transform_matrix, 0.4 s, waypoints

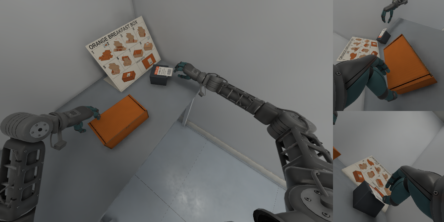R 702 -321 917, 74 34 -58, 42 44 80, 24, tips 15 27 125, 21 66 126, 4 66 125, -12 67 122. L 562 197 935, 15 15 -98, -57 82 4, 60, tips 15 -9 124, 21 -84 125, 4 -85 125, -12 -85 122. Base. Camera 220 -27 1435, 45 -20 -87, -41 -91 0
right matrix: -0.522 0.420 0.742 0.702 0.834 0.436 0.340 -0.321 -0.181 0.796 -0.578 0.917; gripper: 0.024; thumb: 0.015 0.027 0.125; index: 0.021 0.066 0.126; middle: 0.004 0.066 0.125; ring: -0.012 0.067 0.122
left matrix: -0.810 -0.567 0.150 0.562 -0.548 0.822 0.151 0.197 -0.209 0.040 -0.977 0.935; gripper: 0.060; thumb: 0.015 -0.009 0.124; index: 0.021 -0.084 0.125; middle: 0.004 -0.085 0.125; ring: -0.012 -0.085 0.122
base: 0.000 0.000 0.000

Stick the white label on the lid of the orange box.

right matrix: -0.521 0.382 0.763 0.736 0.831 0.432 0.351 -0.338 -0.195 0.817 -0.542 0.887; thumb: 0.015 0.028 0.125; middle: 0.004 0.067 0.126
left matrix: -0.810 -0.567 0.149 0.562 -0.548 0.823 0.151 0.197 -0.208 0.040 -0.977 0.934; middle: 0.004 -0.084 0.125
